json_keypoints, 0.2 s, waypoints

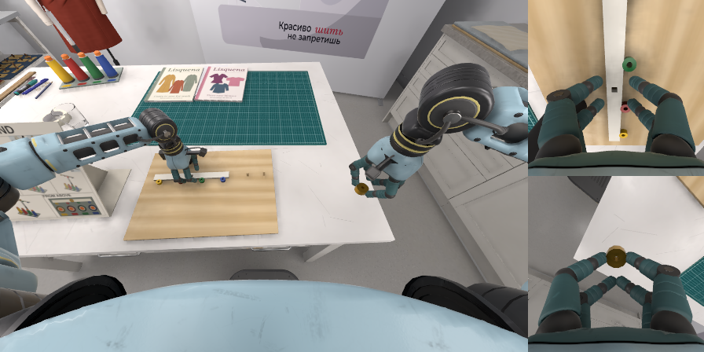R 334 -247 195, 0 0 -100, 80 59 0, 21, tips 19 -18 130, 19 19 131, -19 7 127, -19 -7 127. L 467 264 33, 0 0 -100, -100 -5 0, 34, tips 19 25 131, 19 -25 131, -19 -25 131, -19 25 131. Base. Head 0 57. Camera 123 0 558, 54 0 -84, 0 -100 0
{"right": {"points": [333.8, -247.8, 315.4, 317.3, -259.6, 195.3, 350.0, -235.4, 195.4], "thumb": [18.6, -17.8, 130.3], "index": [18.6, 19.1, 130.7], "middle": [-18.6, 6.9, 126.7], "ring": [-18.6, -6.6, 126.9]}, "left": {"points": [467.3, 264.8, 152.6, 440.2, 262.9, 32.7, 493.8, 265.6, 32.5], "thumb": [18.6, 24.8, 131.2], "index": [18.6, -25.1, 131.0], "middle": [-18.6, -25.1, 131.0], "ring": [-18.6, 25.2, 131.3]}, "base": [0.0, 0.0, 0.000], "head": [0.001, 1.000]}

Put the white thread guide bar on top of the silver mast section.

{"right": {"points": [333.8, -248.0, 315.5, 323.0, -255.4, 195.5, 344.2, -239.8, 195.5], "thumb": [18.6, -8.0, 127.2], "index": [18.6, 2.9, 124.6], "middle": [-18.6, 4.6, 125.4], "ring": [-18.6, -4.6, 125.3]}, "left": {"points": [467.0, 264.3, 141.4, 440.4, 262.4, 21.4, 493.8, 264.9, 21.4], "thumb": [18.6, 25.1, 131.2], "index": [18.6, -25.0, 131.0], "middle": [-18.6, -24.9, 131.0], "ring": [-18.6, 25.3, 131.2]}, "base": [0.1, 0.0, 0.000]}
